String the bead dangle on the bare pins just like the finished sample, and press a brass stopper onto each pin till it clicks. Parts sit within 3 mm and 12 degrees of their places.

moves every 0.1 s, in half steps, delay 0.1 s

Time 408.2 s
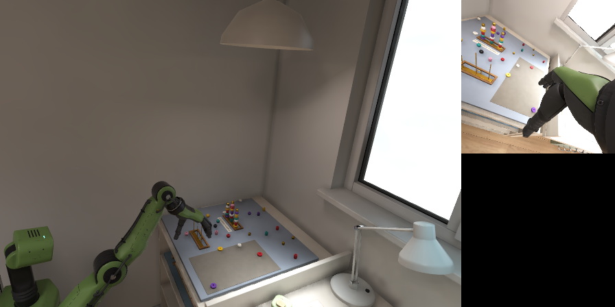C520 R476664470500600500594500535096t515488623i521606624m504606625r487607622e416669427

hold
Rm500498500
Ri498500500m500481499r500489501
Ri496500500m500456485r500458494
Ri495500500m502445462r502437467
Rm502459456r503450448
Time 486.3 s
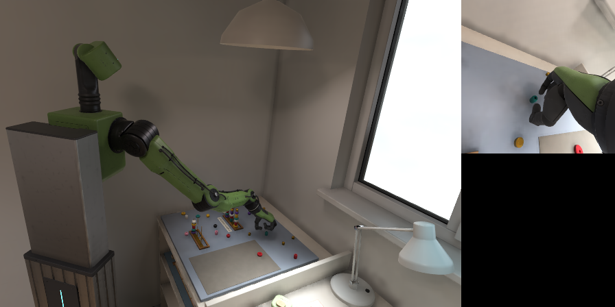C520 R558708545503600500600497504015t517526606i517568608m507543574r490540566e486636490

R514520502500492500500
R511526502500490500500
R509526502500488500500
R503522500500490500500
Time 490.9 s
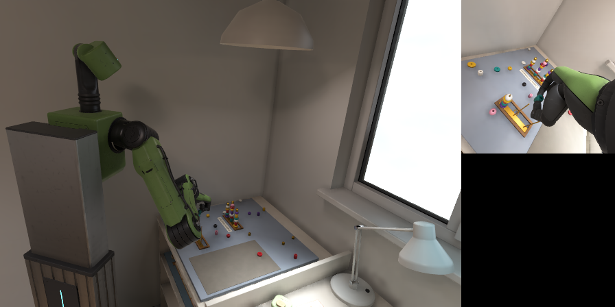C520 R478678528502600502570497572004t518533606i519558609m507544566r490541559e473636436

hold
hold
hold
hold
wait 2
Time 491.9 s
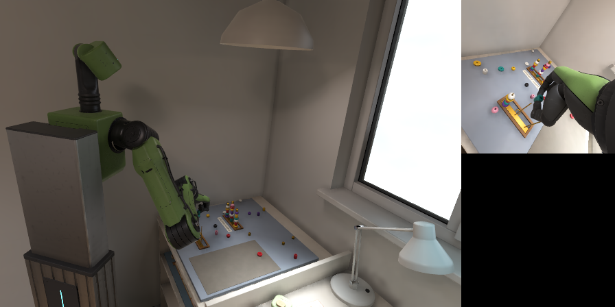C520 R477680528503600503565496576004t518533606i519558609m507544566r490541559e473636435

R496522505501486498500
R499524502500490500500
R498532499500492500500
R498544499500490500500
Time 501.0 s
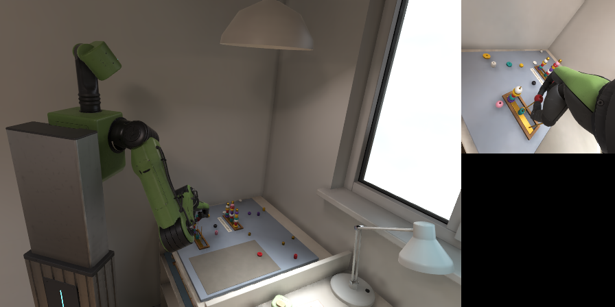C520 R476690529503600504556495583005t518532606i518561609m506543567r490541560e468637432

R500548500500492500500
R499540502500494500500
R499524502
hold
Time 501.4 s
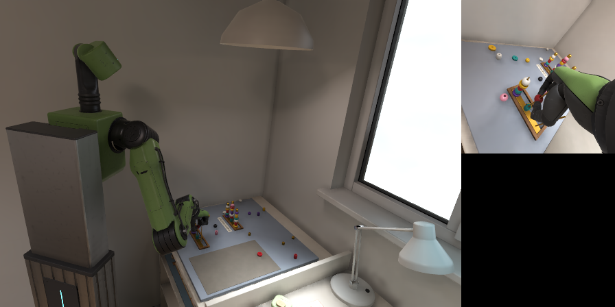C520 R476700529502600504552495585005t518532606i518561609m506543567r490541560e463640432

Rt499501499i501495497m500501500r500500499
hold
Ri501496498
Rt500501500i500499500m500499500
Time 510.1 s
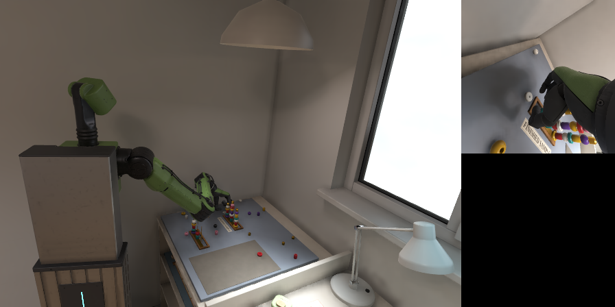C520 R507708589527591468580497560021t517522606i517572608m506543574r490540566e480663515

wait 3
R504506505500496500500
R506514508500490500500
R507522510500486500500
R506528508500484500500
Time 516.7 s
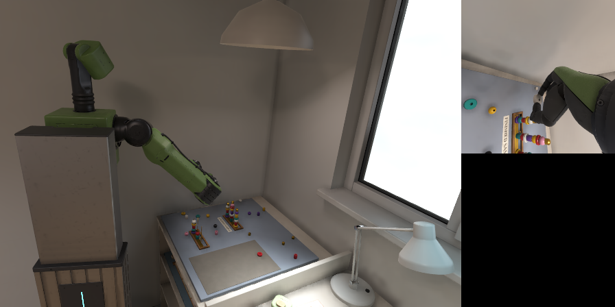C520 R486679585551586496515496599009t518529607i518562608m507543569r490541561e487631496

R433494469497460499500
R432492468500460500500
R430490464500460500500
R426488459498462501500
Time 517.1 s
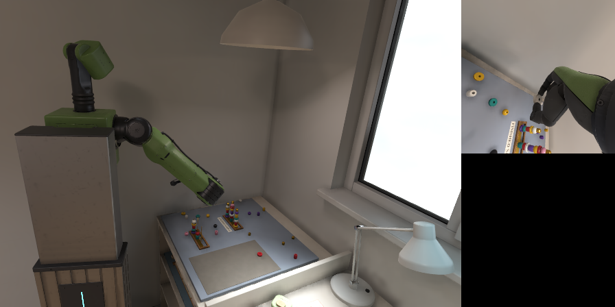C520 R472677579551586510486497599009t518529607i518562608m507543569r490541561e490628489

R424486456499462503500
R423484452500460504500
R424482449502460504500
R428478450502462504500t499502498m500501499r500500499
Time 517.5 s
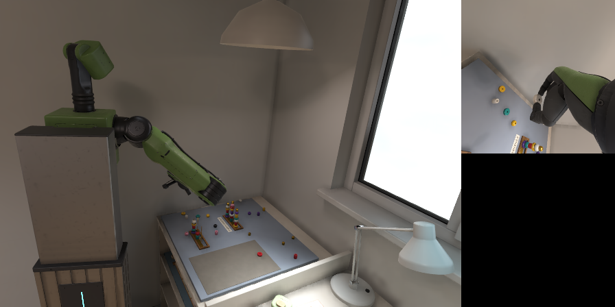C520 R456673571545586524458497591009t518529607i518562608m507543569r490541561e492624482

R437478454502466504500
R459484468502478504500i501496499m500500498
R479492483m500500499r500500499
hold
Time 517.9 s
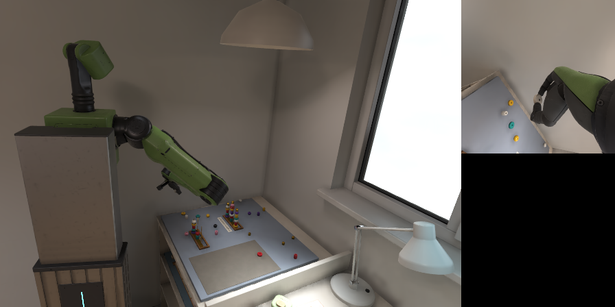C520 R445670564537587533441495581009t517529607i518562608m507544567r490541560e493620477

Rm500500501
R502500499500500500500r500500501
hold
hold
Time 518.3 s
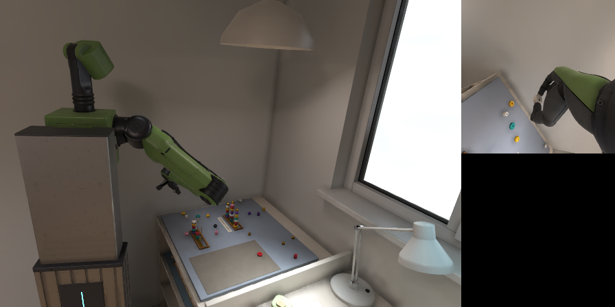C520 R444669563537587533441495581009t517529607i518562608m507544568r490541560e493620477

hold
hold
R500500500500500500500
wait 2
B500500496
B500500485
B500500468
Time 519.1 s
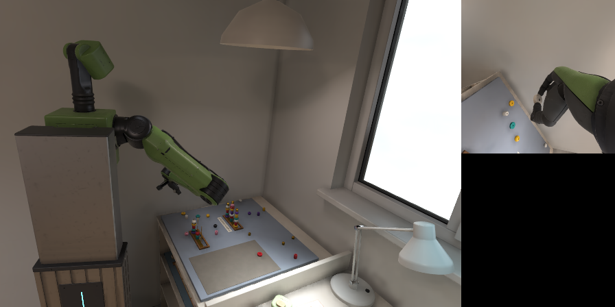C520 R445670563537587532442495581009t517529607i518562608m507544568r490541560e493620477

R501500497 B500500451
B500500439
B500500431
B500500427
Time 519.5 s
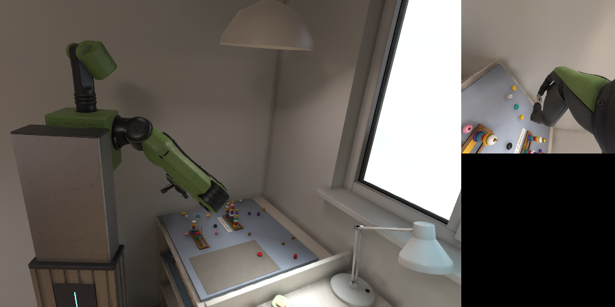C520 R458670553542587526454495589009t517529607i518562608m507544568r490541560e494620463

R500500500 B500500428
B500500434
B500500443
B500500456
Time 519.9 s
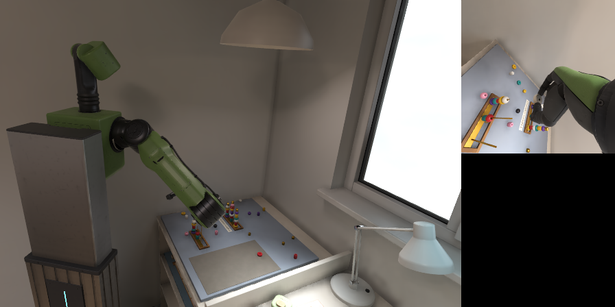C520 R474670536546587518473495596009t517529607i518562608m507544568r490541560e491619441

B500500472
R499500501
hold
R499500502
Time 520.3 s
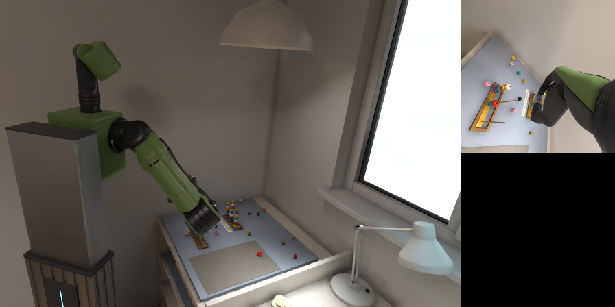C520 R478670530547587514480495598009t517529607i518562608m507544568r490541560e488620431

hold
hold
hold
R500502500500496500500
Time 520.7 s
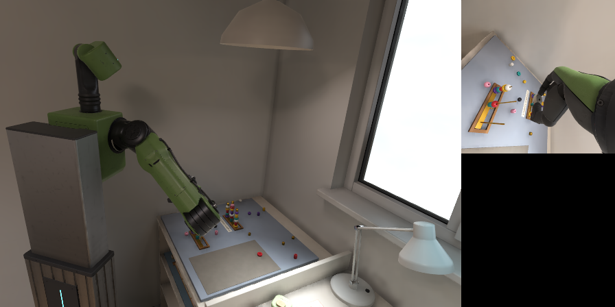C520 R478670530547587514479495598009t517529607i518562608m507544568r490541560e487620431

R499504502
R499512502500506503500
R497518503500518506500
R495526503499524507500
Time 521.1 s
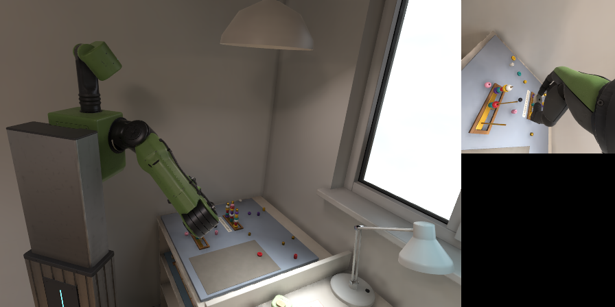C520 R478672530546588514481494598009t517529607i518562608m507544568r490541560e486621431

R493532505496524507500
R493530505495518506500
R496520505496512505500
R497512503497508503500
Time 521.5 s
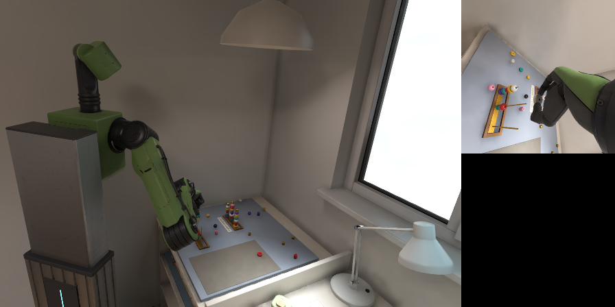C520 R476677531543590505496496600009t517529607i518562608m507544568r490541560e471635432

R497506500
hold
R500500500500500500500
R500500500
hold
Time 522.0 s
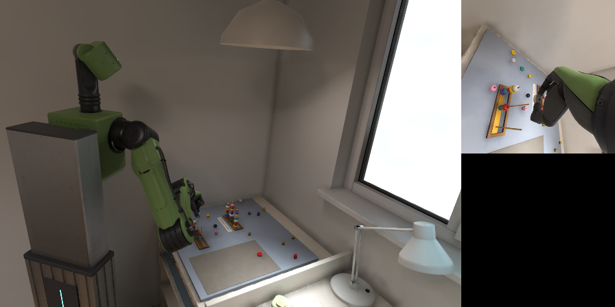C520 R476679531542591503499497600009t517529607i518562608m507544568r490541560e468638433

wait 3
R502512494498498499500
R505526486497496500500
R505530488
R501526496500496500500
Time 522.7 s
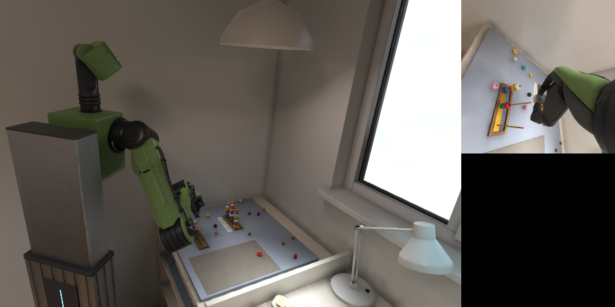C520 R477681530542591503497498600009t517529607i518562608m507544568r490541560e468637432

R499528502500496500500t500501499i500496498
R497532500500496500500
R500524500
hold
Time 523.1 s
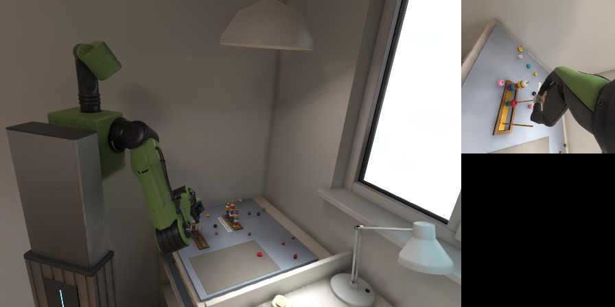C520 R477687529542591503495499600009t517529607i518562608m507544568r490541560e465638431

hold
hold
hold
R498498499i500497499
Rt500501500i500499500
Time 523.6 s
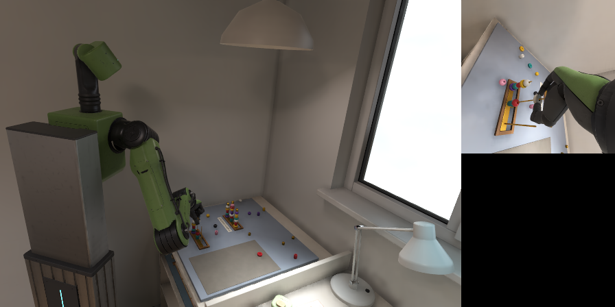C520 R477689529542591504494499600009t517529607i518562608m507544568r490541560e465639430

R500496500t500499500i500501500
R500492500t500497500i500502500
R499474502500502500500t500496500i500503500
R505458504500506500500t499495500i499504500
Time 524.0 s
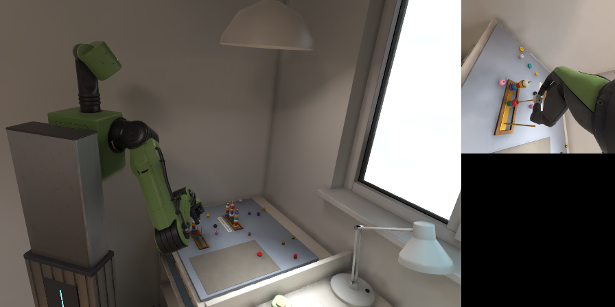C520 R477688529542591504494498600011t517528607i518564608m507544568r490541560e465638430

R534460525503514497500t500498499i499505499m500500503r500499503
R566478546502520494500m500500504r500499504
R584494562505524494500m500500505r500499504
R590500568505528497500
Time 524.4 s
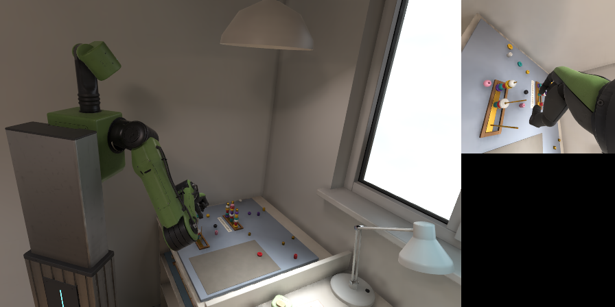C520 R483681533544590501503497600017t517524606i517569608m507544570r490541563e472638436

R593498567507530498500r500500502
R594496566508532499500m500500501
R597492566509532502500
R597490566510534504500
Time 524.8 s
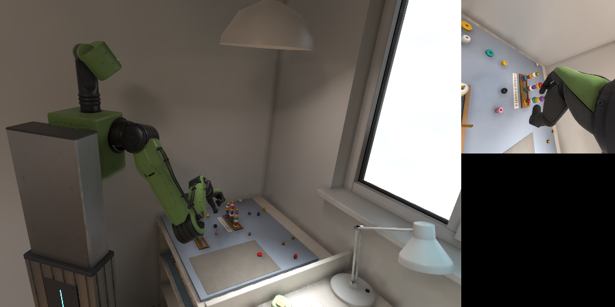C520 R502681547545589496524493597017t517524606i517569607m506544574r490540566e476643452

R594484566512534505500
R592480564510534506500
R591476563511534509500
R588472561512536511500
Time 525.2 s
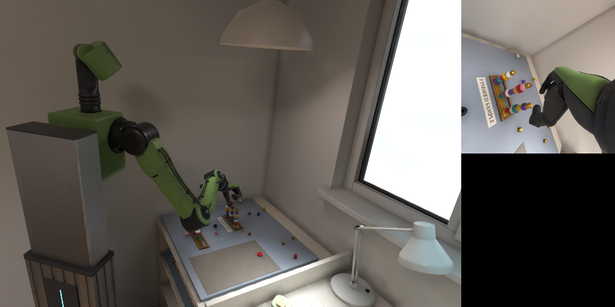C520 R521679560540591492547488587017t517524606i517569607m506544574r490540566e479644470

R582468558514534512500
R576466556512534513500
R569466552511532515500
R564462551512532516500
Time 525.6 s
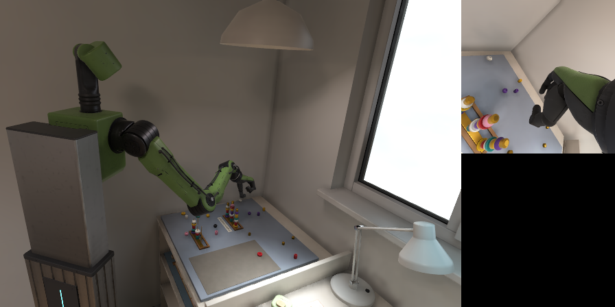C520 R537673573529595491569486571017t517524606i517569607m506544574r490540566e483639490

R557462547514532517500
R550460546513530519500
R543464542513528519500
R532468539513526519500
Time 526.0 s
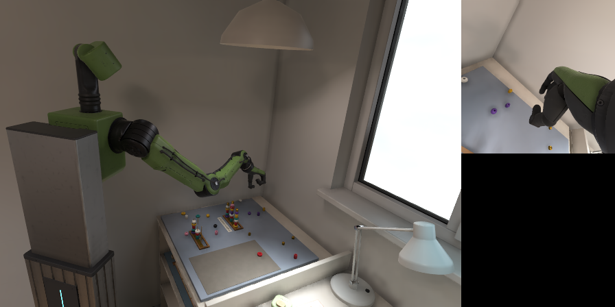C520 R549666584514599494584491553017t517524606i517569607m506544574r490540566e486629509

R522484527511520515500
R512498516508512509500
R505506507
hold
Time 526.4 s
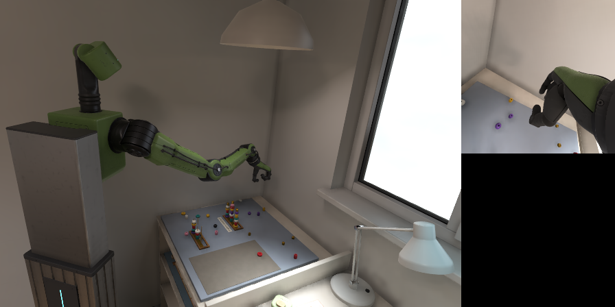C520 R554662590502600500592498539017t517524606i517569607m506544574r490540566e487619520

hold
hold
R500502497
R501510498e500512497
R500522500e500524500
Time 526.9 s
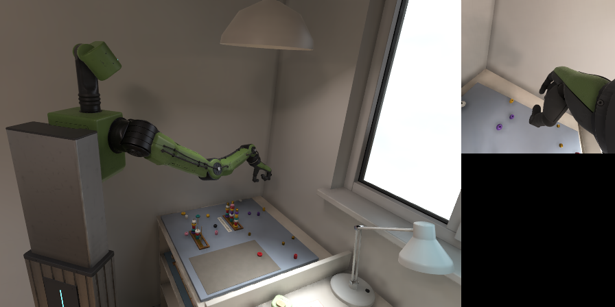C520 R554662590502600501592498539017t517524606i517569607m506544574r490540566e487618520

R499536502e500538500
R499544502e500544500
R500554500e498548499
R500556500e498548499
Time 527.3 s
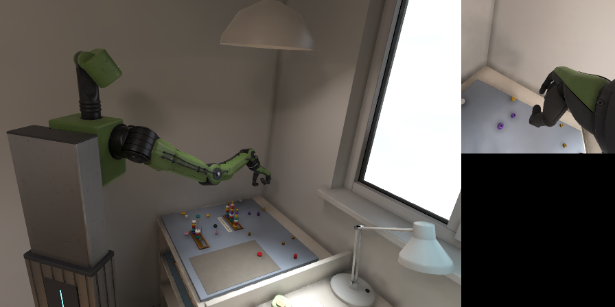C520 R554669590502600501592498539017t517524606i517569607m506544574r490540566e487625520

R500552500e498548499
R499548502e500548500
R500546500e500548500
R500546500e500546500
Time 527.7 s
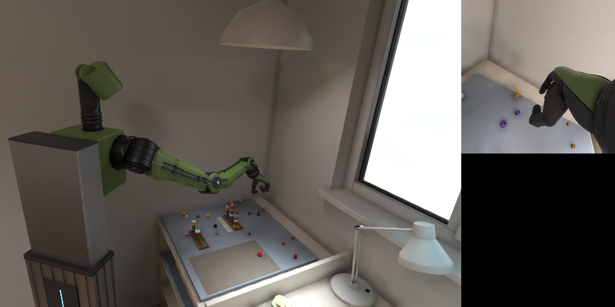C520 R554681590502600501592498539017t517524606i517569607m506544574r490540566e487635520

R500546500e500546500
R500546500e500546500
R499546502e500546500
R499546502e500546500
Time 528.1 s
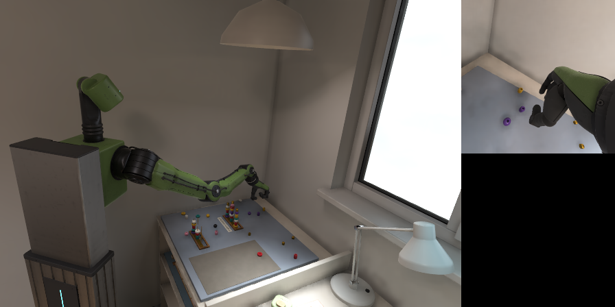C520 R554690590502600501592498539017t517524606i517569607m506544574r490540566e487645520

R499544502e500546500
R500546500e500546500
R500546500e500546500
R500542500e501546498
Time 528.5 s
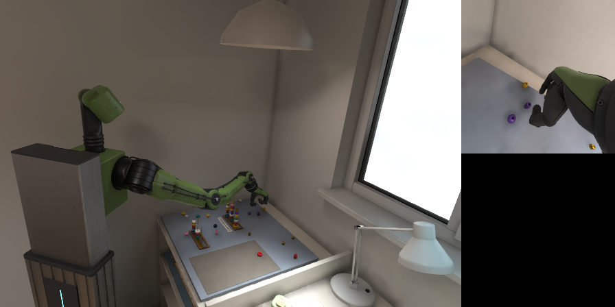C520 R554700590502600501592498539017t517524606i517569607m506544574r490540566e487655520

R500532500e501544498
R500518500e501528498
hold
hold
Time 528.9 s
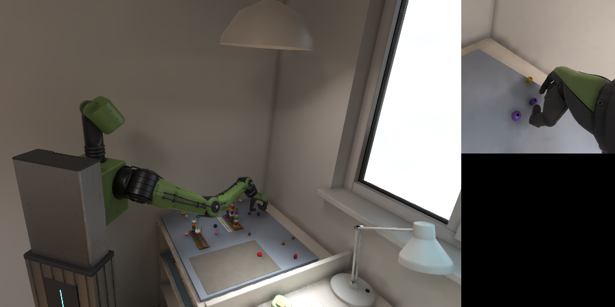C520 R554707590502600501592498539017t517524606i517569607m506544574r490540566e487663520

hold
hold
hold
hold
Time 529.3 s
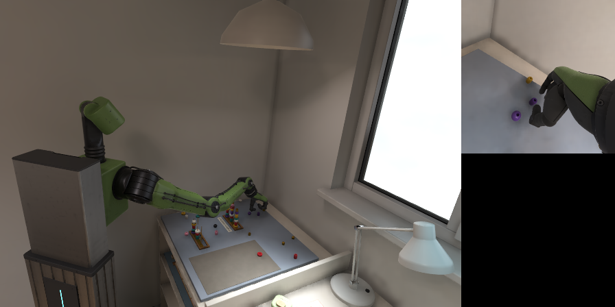C520 R554707590502600501592498539017t517524606i517569607m506544574r490540566e487663520

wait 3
R500502500
R502506501
R506510502500498500500
R507516504
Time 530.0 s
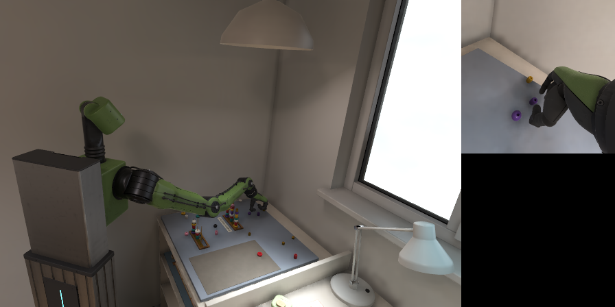C520 R554708590502600501592498539017t517524606i517569607m506544574r490540566e487663520

R507522504501496498500
R504524501
R503522500500498500500
R500514500
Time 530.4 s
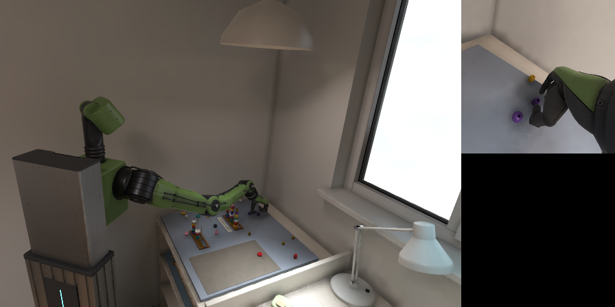C520 R556712591503600501591497541017t517524606i517569607m506544574r490540566e487662521

R499506502
hold
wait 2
Rt501505500i501495500
hold
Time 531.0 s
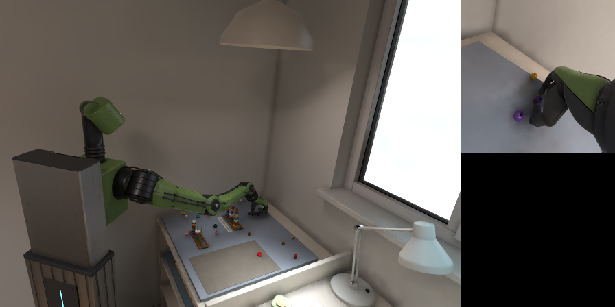C520 R556714591502600501591497542017t517524606i517569607m506544574r490540566e487662522

Ri501495500
Rt500502500i500495500
Ri500495500
Rt500502500i500495500
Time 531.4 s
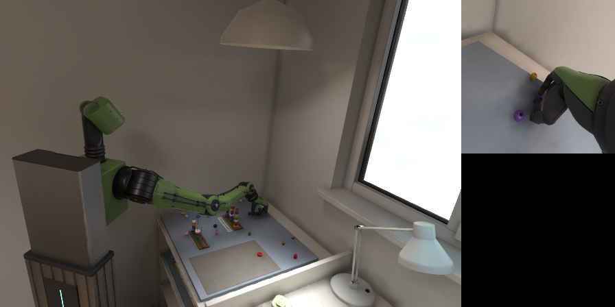C520 R556714591502600501591497542009t518529606i518563608m507544574r490540566e487662522

Rt500503500i501495500
Rt500504500i501495500
Rt500500499i500499499
Rt500502498i500498498m500500498r500500498
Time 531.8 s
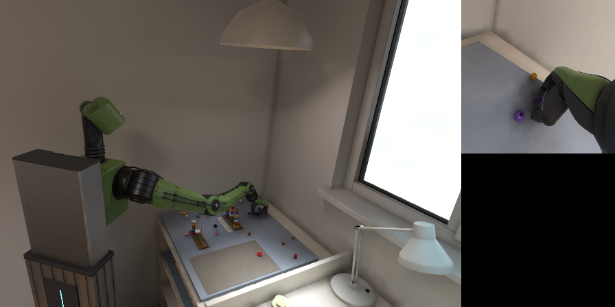C520 R556714591502600501591497542005t517531607i519558608m507544574r490540566e487662522

R500496500m500500497r500500497
R500486500t501503499i501497499m500500497
R500476500500502500500m500500497r500500497
R500472500m500500497r500500497
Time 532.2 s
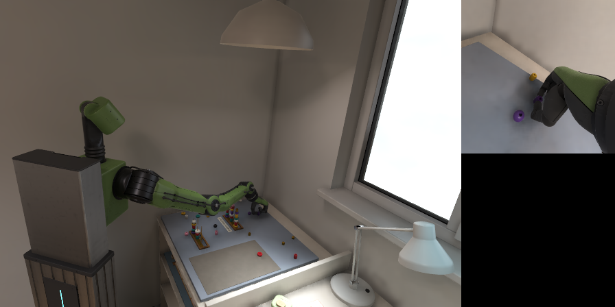C520 R556713591502600501591497542004t518532606i518558607m507544571r490540563e487662521

R498478499500502500500m500500497
Rm500500497r500501498
R500498500
hold
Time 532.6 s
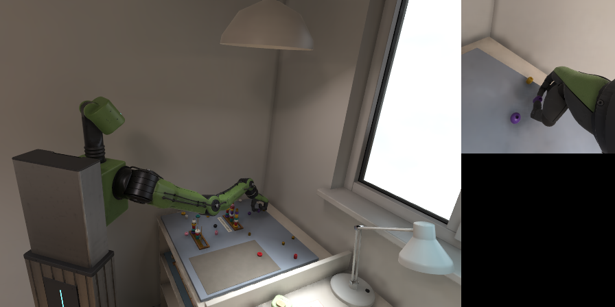C520 R555708591503600501591497540004t518533606i519559608m507544568r490541560e487662521

hold
R500496500
R500490500e500492500
R500480500e500480500
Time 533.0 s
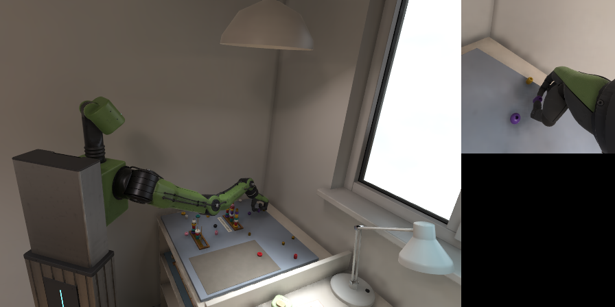C520 R556708591502600501591497540004t518533606i519559608m507544567r490541560e487662521

R498470499e498470499
R498462499e498462499
R498454499e500458500
R500446500e501454498
